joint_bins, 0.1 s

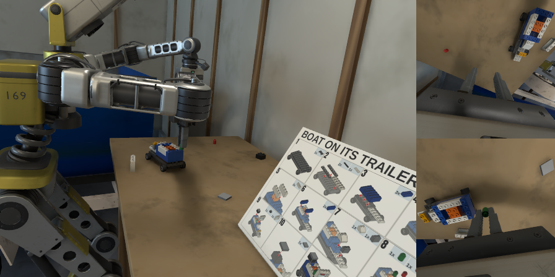R joints 87 24 -86 105 88 -94 68, 396 -46 121, 0 0 -100, 22 -98 0, 14. L joints 106 42 -90 86 101 -101 -30, 490 221 241, 0 1 -100, -97 -26 0, 38. Torso joints 334. Base. Camera 118 -970 419, 36 89 -27, 93 -35 9

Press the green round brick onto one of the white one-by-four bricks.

128 111 129 115 128 127 132 1 128 128 128 128 128 128 128 88 128 128 128 128
